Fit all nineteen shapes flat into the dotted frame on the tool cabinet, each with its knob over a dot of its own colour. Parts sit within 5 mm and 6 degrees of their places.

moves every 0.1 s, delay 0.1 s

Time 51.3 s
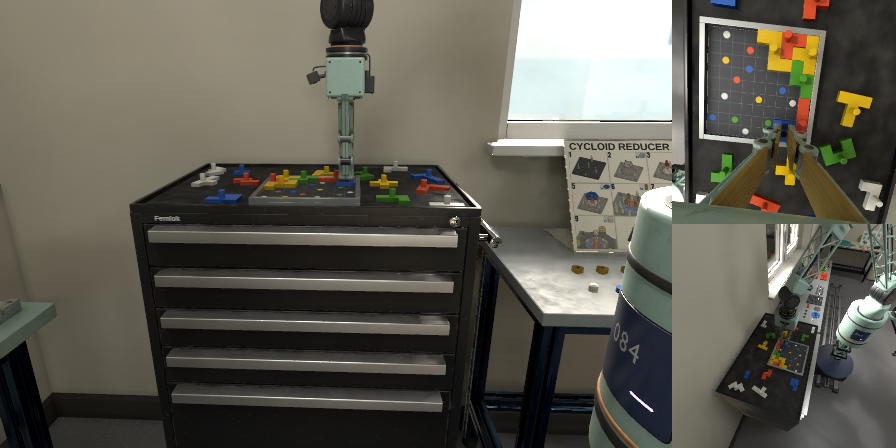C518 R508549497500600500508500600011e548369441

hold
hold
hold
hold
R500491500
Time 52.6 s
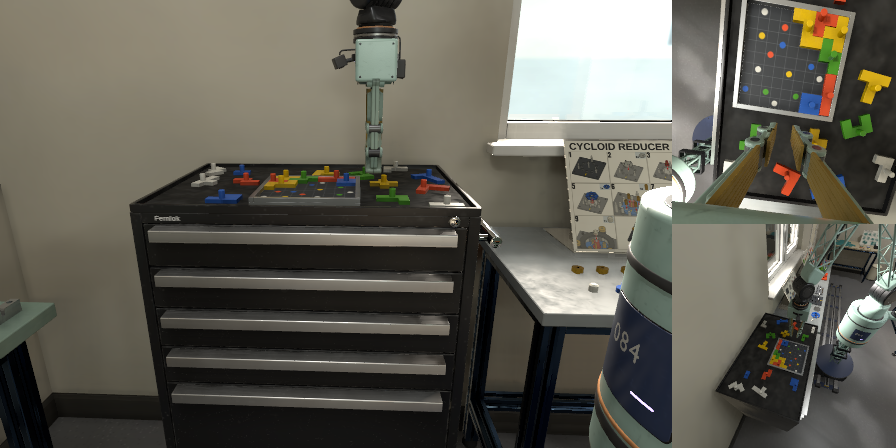C518 R525542482501600501503499600029e558358431

R550500453499496497500
R548501455499495497500
R545503458498495497500
R537505465498497497500
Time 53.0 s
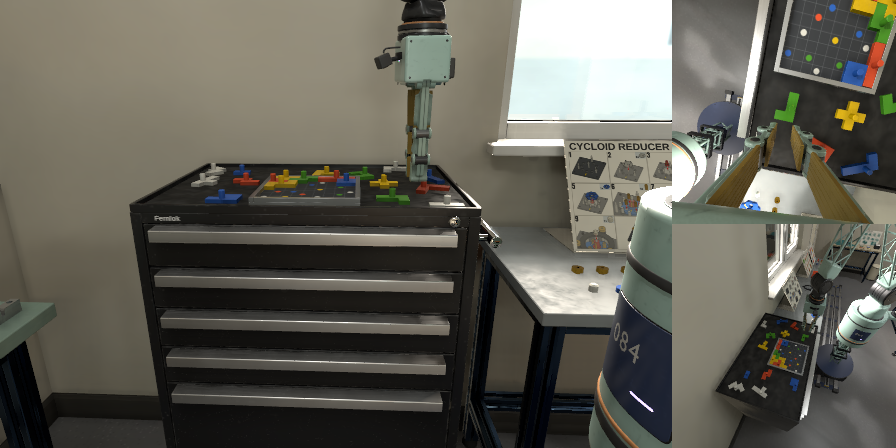C518 R545542463502600502496498600029e567350422

R527507474498498497500
R517507484
R509505491498499497500
hold
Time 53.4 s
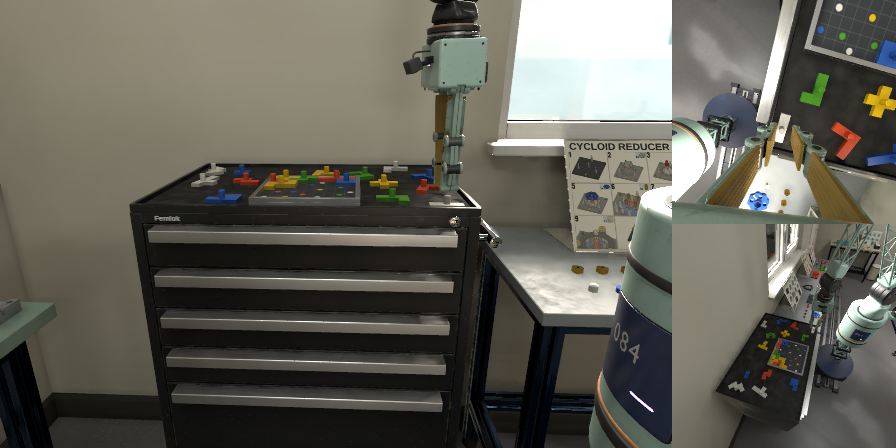C518 R555545453504600501493499600029e571348420

R501501499
hold
hold
R500506500500500500500
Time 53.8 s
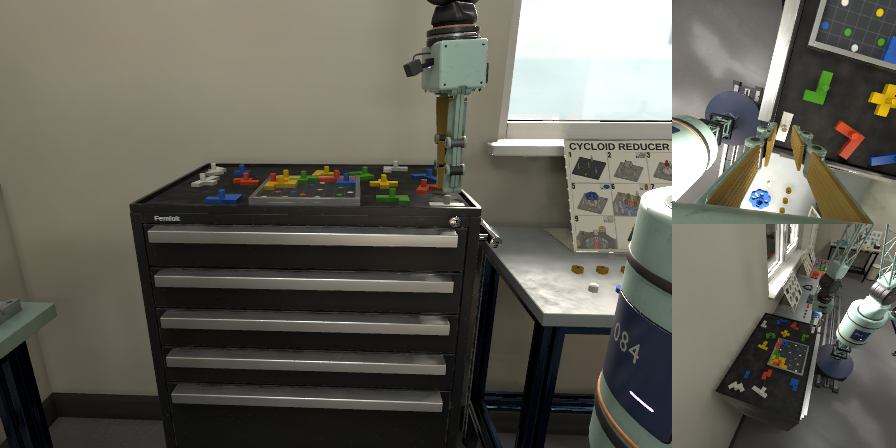C518 R556545452505600500493500600029e570348421

R500513500
R500516501
R500512500
R500507499
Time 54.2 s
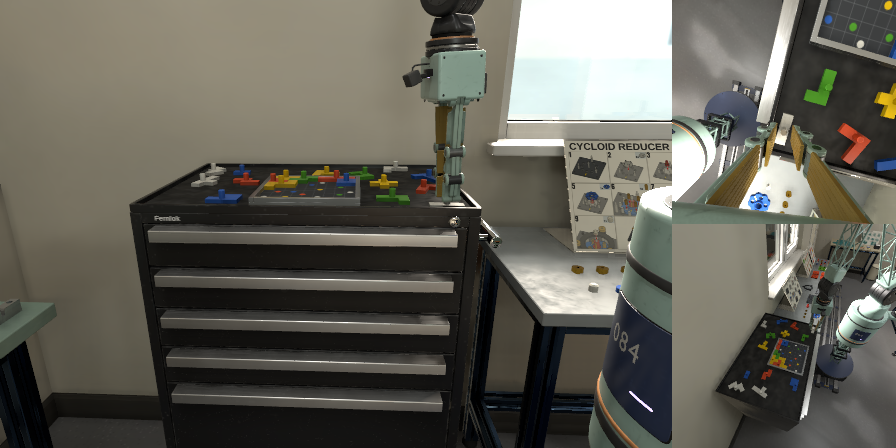C518 R556550452505600500493500600029e568351425

hold
hold
R500499500500500500470
hold
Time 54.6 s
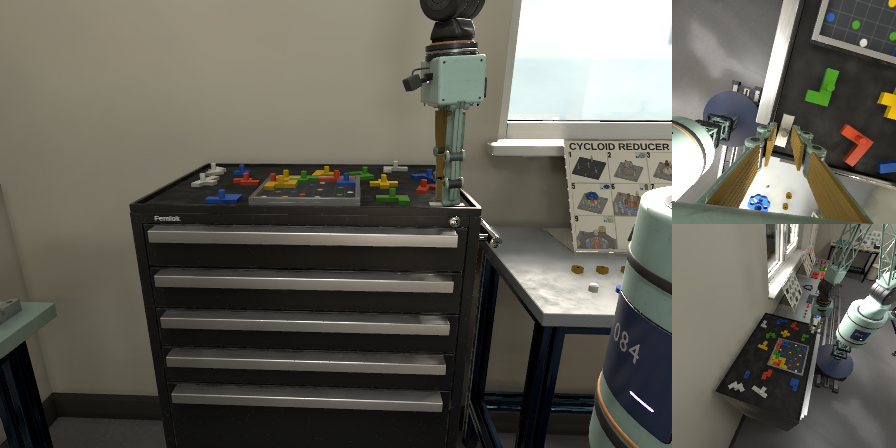C518 R556551452505600500493500600029e567353427

hold
hold
hold
hold
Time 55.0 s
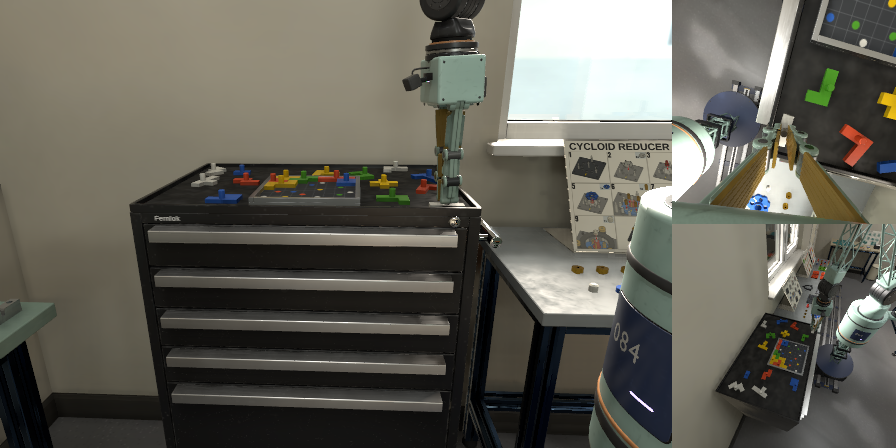C518 R556551452505600500493500600012e567352426

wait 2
R500490500
R499479501
R494473505
R486477511
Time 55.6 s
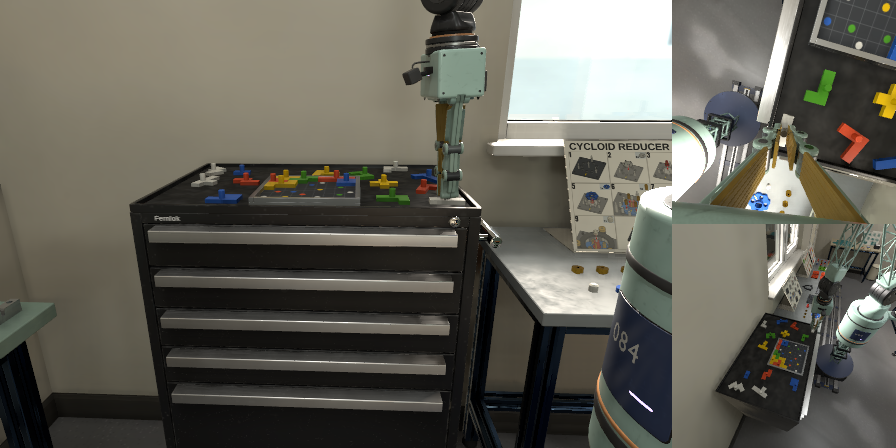C518 R555547452505600501493500600011e569350423

R473485520
R462492529
R453498537500499500500
R449500540
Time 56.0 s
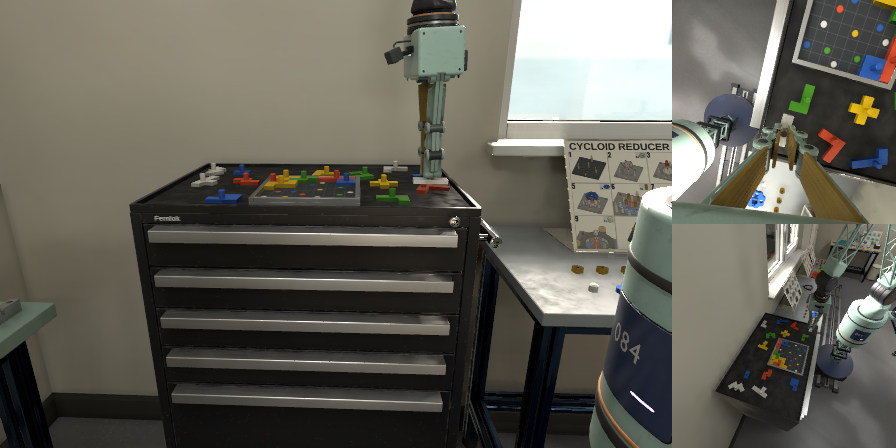C518 R546540460506600500493500600011e568348419

R446501541
R446501542502499502500
R446501541
R447501541
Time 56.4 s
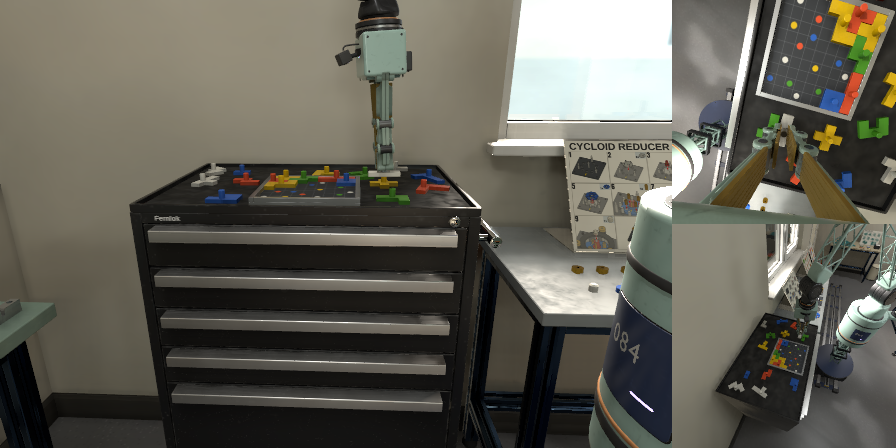C518 R524540477507600499492501600011e557356426

R449502540
R452503537501499502500
R460504530
R469505524
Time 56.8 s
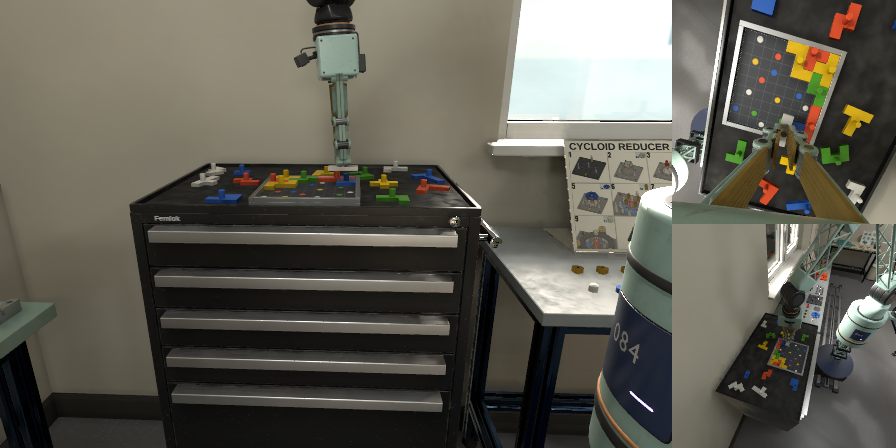C518 R503540493507600499491502600011e546366434

R481505515
R490503508
R496502503
R499500501
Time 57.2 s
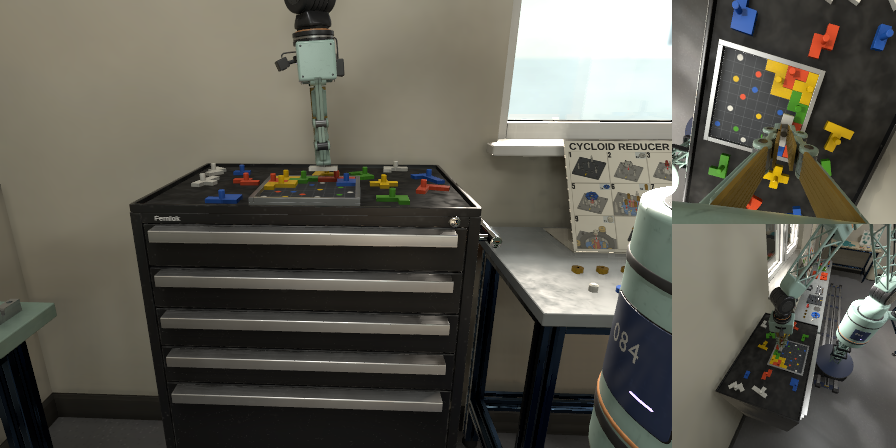C518 R494541500506600500491501600011e541372437

R500501500501500501500
hold
R500500500
R500501500
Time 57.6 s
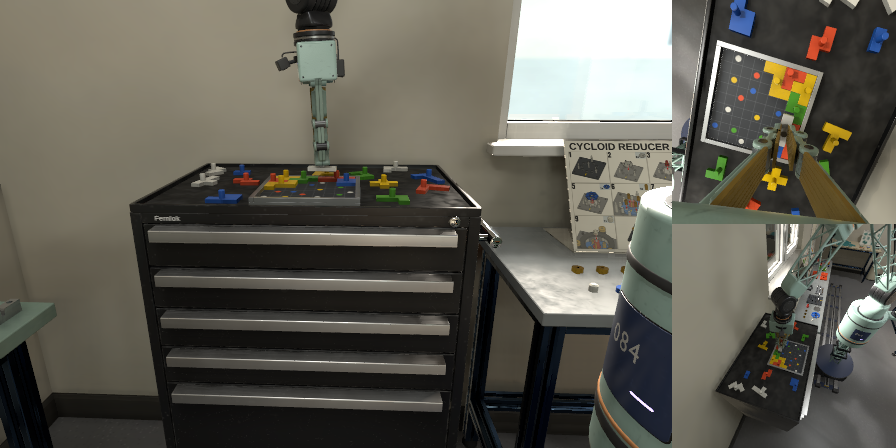C518 R493542500505600501491499600011e541371437

R500506500
R500512500
R500515500
R500514500
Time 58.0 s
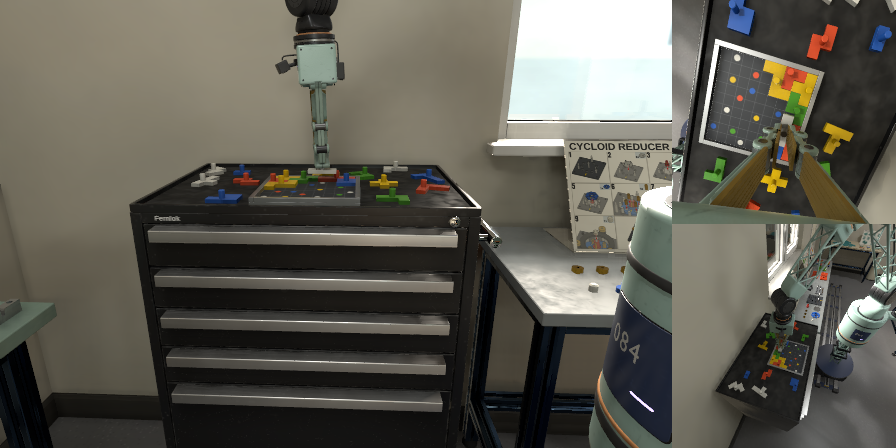C518 R493544500505600501491500600011e540372438

R500510501
R501507501
R501504501
R500503501
